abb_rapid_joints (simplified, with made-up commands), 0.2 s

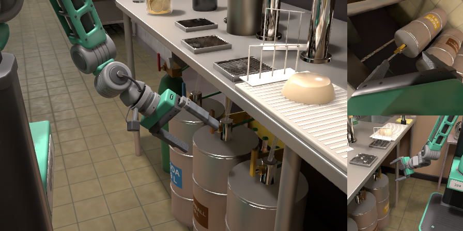R joints 57 23 11 134 36 -25 -22, 144 -464 664, -14 -76 -63, 43 53 -73, 110. Torso joints 331. Camera -680 -205 1174, 86 -20 -46, -25 -97 -3
MoveAbsJ [56.7,23.3,11.0,134.3,36.0,-25.2,-22.4], v10, fine, tool0;
g_MoveTo 110.0;
Set_torso [330.7];

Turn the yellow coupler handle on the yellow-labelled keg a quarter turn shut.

MoveAbsJ [66.0,23.7,10.6,132.6,25.6,-29.5,-23.8], v200, fine, tool0;
